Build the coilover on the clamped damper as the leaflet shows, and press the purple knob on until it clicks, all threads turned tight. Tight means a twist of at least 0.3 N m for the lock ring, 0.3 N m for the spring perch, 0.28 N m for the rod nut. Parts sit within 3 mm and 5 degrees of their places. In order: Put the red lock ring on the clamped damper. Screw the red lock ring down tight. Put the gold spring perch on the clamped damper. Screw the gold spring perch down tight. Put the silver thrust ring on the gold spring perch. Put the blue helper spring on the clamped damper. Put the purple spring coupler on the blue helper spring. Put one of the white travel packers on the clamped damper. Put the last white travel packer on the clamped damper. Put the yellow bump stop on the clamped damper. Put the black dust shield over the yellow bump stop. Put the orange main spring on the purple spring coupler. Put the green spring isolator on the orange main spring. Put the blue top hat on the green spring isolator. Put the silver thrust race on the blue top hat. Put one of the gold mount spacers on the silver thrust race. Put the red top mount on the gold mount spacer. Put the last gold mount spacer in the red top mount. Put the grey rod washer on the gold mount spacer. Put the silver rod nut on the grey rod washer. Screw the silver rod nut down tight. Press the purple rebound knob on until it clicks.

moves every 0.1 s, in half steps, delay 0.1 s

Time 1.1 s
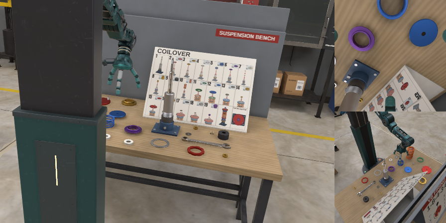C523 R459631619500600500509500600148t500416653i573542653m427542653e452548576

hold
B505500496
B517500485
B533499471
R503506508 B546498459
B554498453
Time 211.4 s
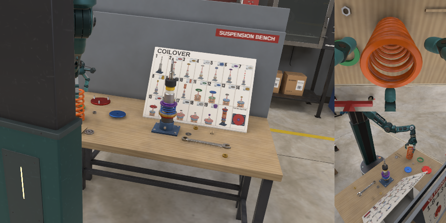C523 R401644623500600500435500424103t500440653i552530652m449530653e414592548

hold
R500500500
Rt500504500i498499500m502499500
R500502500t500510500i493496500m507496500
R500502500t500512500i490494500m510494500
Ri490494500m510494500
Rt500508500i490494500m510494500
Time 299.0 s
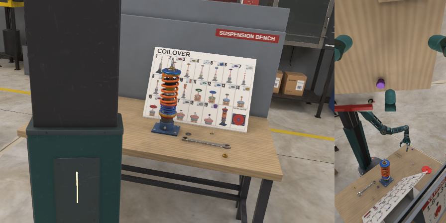C523 R392657602500600500428500430114t500435653i556533652m444532652e414606532

B554499477
R502502502 B560499475
B565498473
B568498470
B569498471
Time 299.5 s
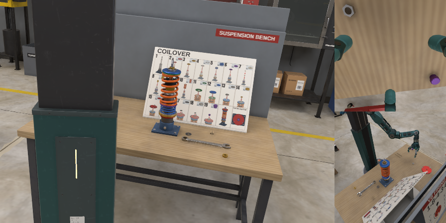C523 R400657637500600500422500437114t500435653i556533652m444532652e416606564

B568498472
B564498472
B559499475
B554499478
R500498498 B546499480
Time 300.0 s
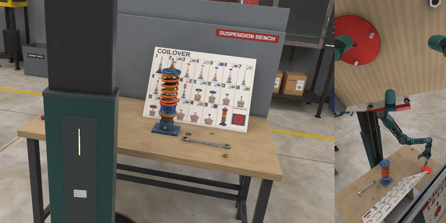C523 R413657675500600500416499445114t500435653i556533652m444532652e421606601

B536499483
R498498498 B526499489
B515500495
hold
hold
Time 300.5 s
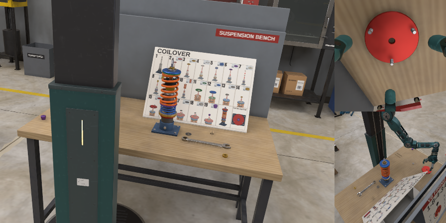C523 R419658692499600500414499449114t500435653i556533652m444532652e425606620

hold
hold
hold
hold
hold
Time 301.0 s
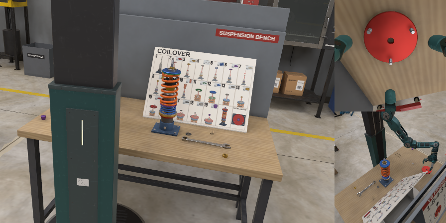C523 R419657691500600500414500449114t500435653i556533652m444532652e425606620

R500498498
hold
hold
R500512500
R500526500
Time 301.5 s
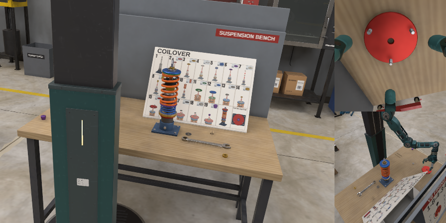C523 R419657691500600500414500449114t500435653i556533652m444532652e425606620

R500544498
R502556498
R502558498
R500552500
R500536500
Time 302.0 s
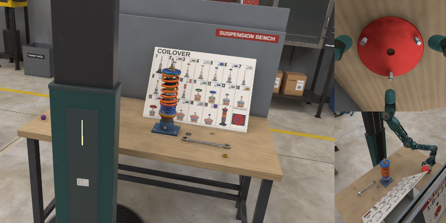C523 R420670691500600500414500449114t500435653i556533652m444532652e425606619

R500520500
R500508500
hold
hold
R500502500t500504500i497498500m503498500
R500504498t500510500i492496500m508496500
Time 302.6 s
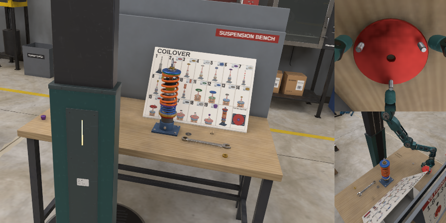C523 R420674691500600500414500449114t500435653i556533652m444532652e425606620

Rt500512500i489494500m511494500
Ri489494500m511494500
Rt500497500i496498500m503498500
Rt500504500i488493500m512493500
Rt500512499i480488498m520488498
Rt500516499i477487497m523487497
hold
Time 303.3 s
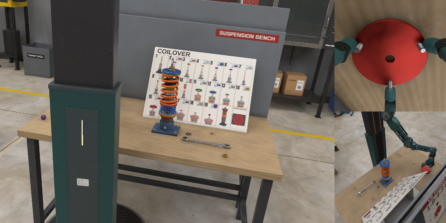C523 R419675691500600500414500449098t500442653i549529652m451528652e425606620

Ri478487497
hold
Rm521487497
R502500500
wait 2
Ri479486497m521486497
R500496500i479486497m521486497
R500488500i479486497m521486497
R500472498i479486497m521486497
R499450494i479486497m521486497
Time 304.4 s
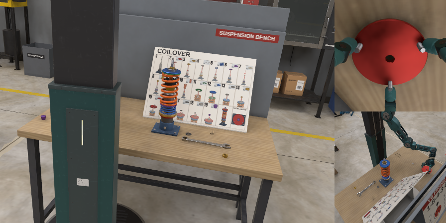C523 R420673691500600500414500449098t500442653i549528652m451528652e425606620

R496428482500500498500i479486497m521486497
R491414465i479485497m520486497
R489412449i479485497m520486497
R488418437i480485497m520485497
R490434439i480485497m520485497
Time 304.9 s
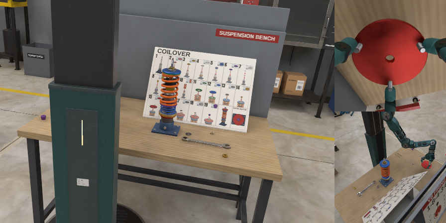C523 R418654682500600501414501449098t500442653i549528652m451528652e425610613

R494454453i480485497m520485497
R497474472498500502500i480485497m520485497
Ri480485497m520485497
R500496498i480485497m520485497
Ri480484497m520485497
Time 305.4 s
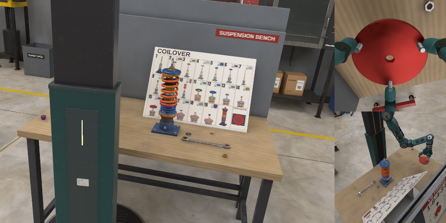C523 R417645673500600500414500449098t500442653i549528652m451528652e425613608

Ri480484497m520484497
R500494500i480484497m520484497
R500482500i480484497m520484497e500482502
R500466500i480484497m520484497e500466500
R500462500i480484497m519484497e500460500
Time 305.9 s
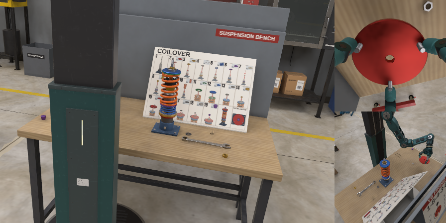C523 R417642673500600500414500449098t500442653i549528652m451528652e425612609

R500472500i481484497m519484497e500470500
R500484500i481484497m519484497e500486500
R500494500i481483497m519483497
Ri481483497m519483497
Ri481483497m519483497
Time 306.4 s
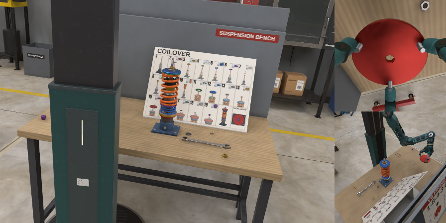C523 R417638673500600500414500449098t500442653i549528652m451528652e425606608

Ri481483497m519483497
Ri481483497m519483497
Ri481483497m519483497 B496500494
Rt500516499i481483497m519483497 B490500484
Ri481483497m519483497 B482500472
R503496494i481483497m518483497 B475501461
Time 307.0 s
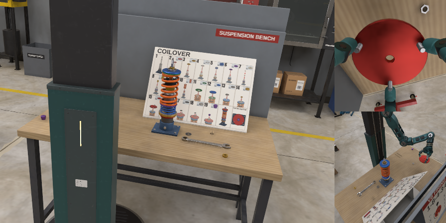C523 R420638672500600500412500452098t500442653i549528652m451528652e426606607

Ri481483497m518483497 B468501450
R502496496i482483497m518483497 B463502442
R502496498i482483497m518483497 B458502434
Ri482483497m518483497 B455503428
Ri482483497m518483497 B452503424
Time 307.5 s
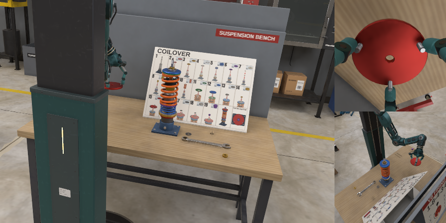C523 R444638654500600500404499471098t500442653i549528652m451528652e435606591

Ri482483497m518483497 B449504421
Ri482483497m518483497 B449504421
Ri482483497m518483497 B450504422
Ri482483497m518483497 B452504426
Rt500517499i482482497m518483497 B455503430
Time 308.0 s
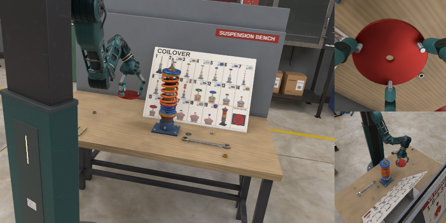C523 R469638622499600500400499500098t500442653i549528652m451528652e443606565

Ri482482497m518483497 B459503436
Ri482482497m517482497 B463502443
Ri482482497m517482497 B469502452
Ri483482497m517482497 B475501462
R500500504i483482497m517482497 B483501473
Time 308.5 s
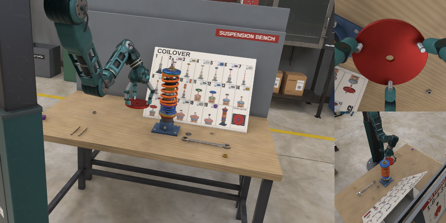C523 R481638595500600500402500522098t500442653i549528652m451528652e443606543

Ri483482497m517482497 B490501485
R500500504i483482497m517482497
Ri483482497m517482497
Ri483482497m517482497
R500498500i483482497m517482497
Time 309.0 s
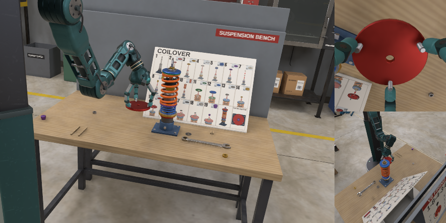C523 R482638590500600500403500525098t500442653i549528652m451528652e442606538

Ri483482497m517482497
Ri483482497m517482497
Ri483482497m517482497
Ri483482497m517482497
Ri483482497m517482497
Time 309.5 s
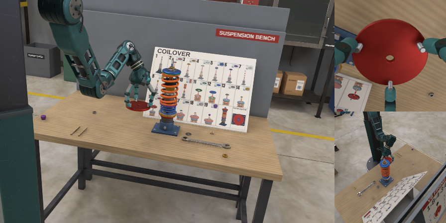C523 R482638590500600500403500525098t500442653i549528652m451528652e442606538

Rt500518498i483482497m516482497
Ri483482497m516482497
R502486504500498498500i484482497m516482497
R507470513501496494500t500516499i483482497m517482497
R512444525503494490500i483482497m517482497
R517422534503492488500i483482497m516482497
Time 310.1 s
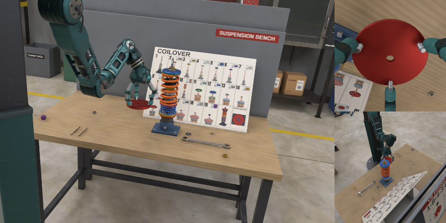C523 R483635592502600500403501524098t500443653i549529652m451528652e442605540

R519402538503492484500t500517499i483482498m516482498
R517392538505490484500i483482498m516482498
R513386533505490484500i484482498m516482498
R511384529506492482500i483482498m516482498
R508384525504494482500i483482498m516482498
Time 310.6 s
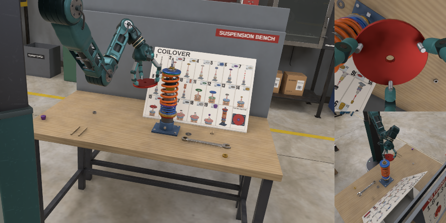C523 R488610601514599505402513517098t500443653i550529652m451528652e445596552

R504384520503494484500i483482498m516482498
R508390519503496488500i483481498m516482498
R516400518503498492500i483481497m516482497
R540426522500500500500i483481497m516482497
R566454528495504510500i484481498m516482498
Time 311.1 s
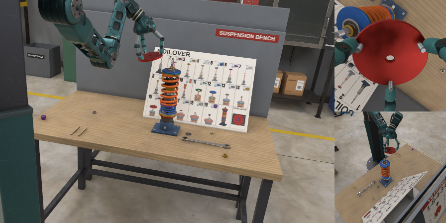C523 R490583607526596509404525513098t500443653i550529652m451528652e446582565

R588480526492508519500i484481498m516482498
R599496519491510527500i484481498m516482498
R590508506495512530500i484481498m516482498
R573512497498512526500i484481498m516482498
R547512494499508516500i484481498m516482498
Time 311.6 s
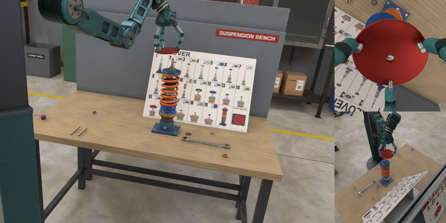C523 R511576612508600501402508519098t500443653i550529652m451528652e464560569

R523510494501504508500i484481498m516482498
R506508497i484481498m516482498
Ri484481498m516482498
R500500500500500500500i484481498m516482498
R500498500i484481498m516482498
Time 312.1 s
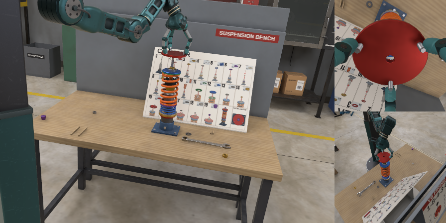C523 R518578611500600500403500523098t500443653i550529652m451528652e470555568

Ri484481498m515482498
Ri484481498m515482498
R498500500500502500500i484481498m515482498
R498506500500504500500i484481498m515482498
R498512500500510500500i484481498m515482498
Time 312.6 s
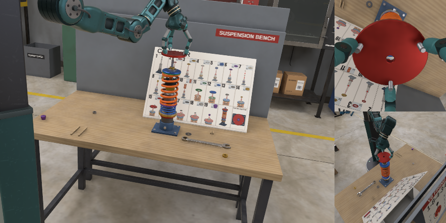C523 R518579611500600500403500524098t500443653i550529652m451528652e470555568

R498518500500518500500i484481498m515482498
R498522500500526498500i484481498m515482498
R498526500500532498500i484481498m515481498
R498530500500534500500i484481498m515481498
R500530500500534500500i484481498m515481498
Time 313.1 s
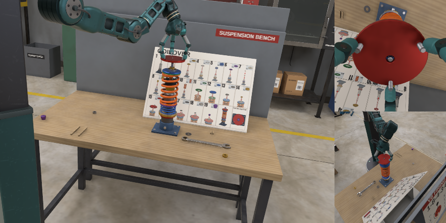C523 R518585612500600500410500544098t500443653i550529652m451528652e470555568

R500528500500528500500i484481498m515481498
R500524498500522500500i485481498m515481498
R500518498500512500500i485481498m515481498
R500510500i485481498m515481498
R498504500500502500500i485481498m515481498
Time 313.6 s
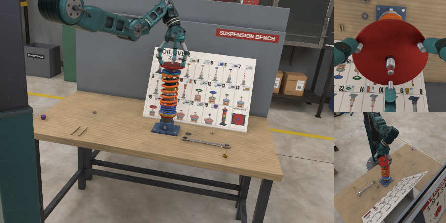C523 R518592612500600500421500561098t500443653i550529652m451528652e470554569

Ri485481498m515481498
R500498500i485481498m515481498
Ri485481498m515481498
Ri485481498m515481498
R500500500t500514499i486485498m513485498
Rt500506500i495493500m505493500
Rt500499500i501500500m499500500
Rt500499500
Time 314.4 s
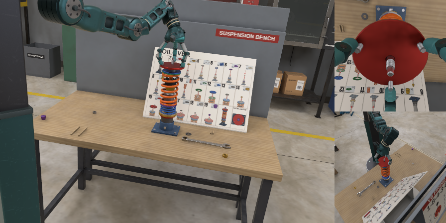C523 R518593612500600500421500561099t500442653i550529652m450529652e470553569

Rt500498500i501501500m499501500
Rt500498500i502501500m498501500
Rt500496500i504502500m496502500
Rt500495500i505503500m495503500
hold
Ri502501500
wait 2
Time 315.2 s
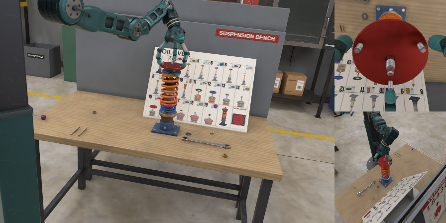C523 R518593612500600500421500561113t500435653i556533652m444532652e470553569

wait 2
R500494500500494500500
R500490498500488500500
R500482498500480500500
R500476500500472500500
R500470500500466500500
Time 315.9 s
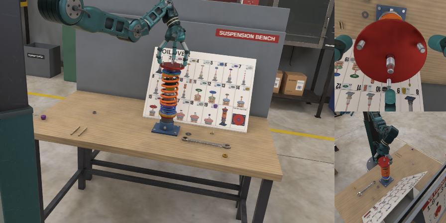C523 R518591612500600500416500554114t500435653i556533652m444532652e470555568

R500470498500464500500t500505500i497498500m503499500
R513470493500466500500t500510500i492496500m507496500
R527474486498470502500t500513500i489494500m511494500
R553480471498476502500t500509500i489494500m511494500
R576486457498482502500i489494500m511494500
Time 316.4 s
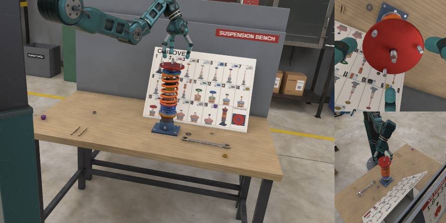C523 R520583610500600499404500526099t500444653i550529652m450529652e471557567

R589498444498488502500t500502500i489494497m510494497
R588512438496492502500t500504500i490494493m510494493
R576536435496494502500t500507500i490494489m510494489
R562558437498494500500t500512493i489494487m511494487
R548580434500494500500t500512490i490494491m510494491
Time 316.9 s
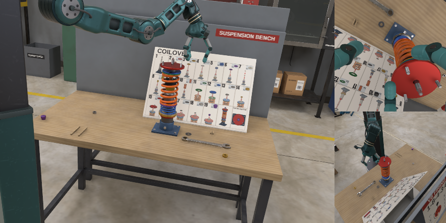C523 R541585596498600496401498515068t500451653i534519646m466520646e483554558

R540588431500494500500t500511487i492495495m509495495
R535592429500494500500t500512489i498499498m502499498
R529590426500496500500t500509493i497498499m503498499
R523590424500496500500t500507497
R517590423500496500500t500501502m502499499
